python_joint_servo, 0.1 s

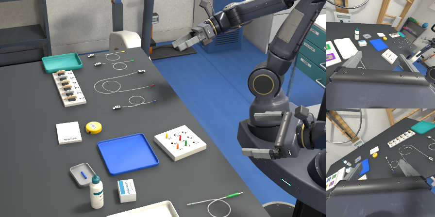R joints 53 -33 -24 133 64 48 92, 247 -459 229, 88 -22 -42, -38 -85 -36, 110. L joints -9 -6 -9 128 66 45 84, 390 82 249, 45 -82 -34, -79 -55 27, 110. Torso joints 416. Camera 1126 747 972, -47 -68 -56, -84 54 3
right.servo_j([0.926, -0.568, -0.421, 2.324, 1.110, 0.830, 1.613])
right.gripper.move(0.110)
left.servo_j([-0.152, -0.110, -0.165, 2.236, 1.155, 0.790, 1.473])
left.gripper.move(0.110)
torso.move(0.416)

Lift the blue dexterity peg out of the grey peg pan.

right.servo_j([0.925, -0.568, -0.421, 2.324, 1.111, 0.829, 1.611])
right.gripper.move(0.106)
left.servo_j([-0.152, -0.109, -0.166, 2.236, 1.156, 0.790, 1.471])
